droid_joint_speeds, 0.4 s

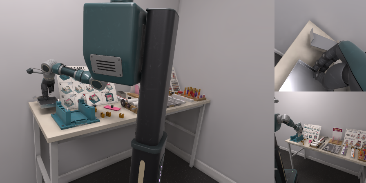R joints 44 19 -25 65 13 -82 42, 675 -234 865, -18 9 -98, 85 -48 -20, 0, tips 16 40 124, 23 52 125, 6 53 125, -10 42 57, -22 41 52. Torso joints 759. Base. Camera -223 528 1213, 33 -91 -24, -93 -36 9

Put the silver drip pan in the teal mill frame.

[0.11, 0.03, 0.04, 0.17, 0.03, -0.27, -0.04, 1.00, 0.000, 0.000, 0.000, 0.000, 0.000, 0.000, 0.000, 0.000, 0.000, -0.002, 0.003, -0.002, 0.000, 0.000, 0.000, -0.001, 0.000, 0.000, 0.000]
